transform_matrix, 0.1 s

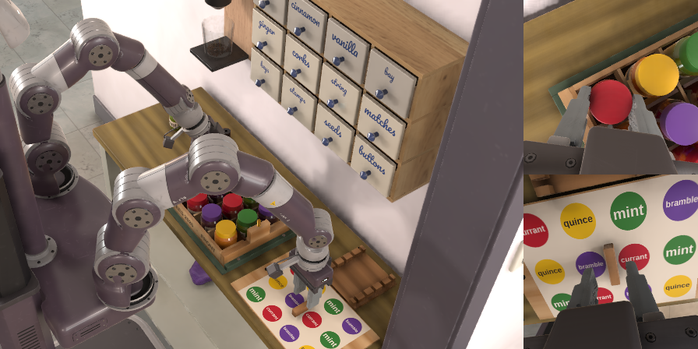R 392 -388 58, 1 1 -100, 0 -100 -1, 36. L 472 57 73, 40 -31 -86, -61 -79 0, 47. Base. Camera -298 -1073 1357, 45 56 -70, 81 -59 4
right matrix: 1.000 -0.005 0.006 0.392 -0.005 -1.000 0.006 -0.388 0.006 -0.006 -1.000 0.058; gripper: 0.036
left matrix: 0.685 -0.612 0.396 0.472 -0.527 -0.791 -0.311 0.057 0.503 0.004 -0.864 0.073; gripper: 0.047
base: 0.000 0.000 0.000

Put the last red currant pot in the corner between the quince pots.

left matrix: 0.685 -0.613 0.394 0.472 -0.529 -0.790 -0.309 0.057 0.500 0.003 -0.866 0.071; gripper: 0.058
